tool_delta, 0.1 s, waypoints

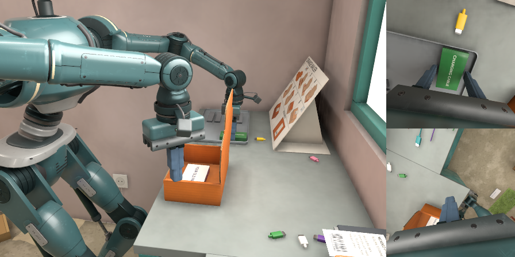R -38 336 591, 1 100 0, -88 1 -48, 0. L 146 493 1175, 0 100 0, -18 0 -98, 65. Base. Camera 519, 0 37 93, 100 1 0

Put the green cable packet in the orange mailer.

R500500499499501500500 L500500500500500500497 B500500500
